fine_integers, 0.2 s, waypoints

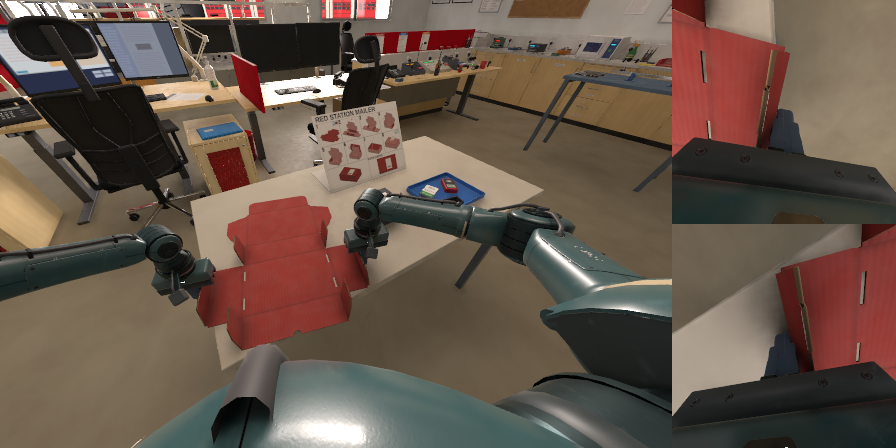R 487 -214 13, -1 -1 -100, 1 100 -1, 0. L 487 229 12, -1 -1 -100, 1 100 -1, 0. Base. Head -16 43. Camera 112 -21 549, 70 -20 -68, -27 -96 0
48718,-21351,1343,-148,-31333,120,0,48701,22853,1199,-115,-31283,167,0,0,0,0,-2774,7509

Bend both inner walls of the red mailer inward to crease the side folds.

48575,-20330,3567,-98,-31374,95,0,48693,21737,3294,-247,-31313,148,0,-15,-14,-1,-2758,7500
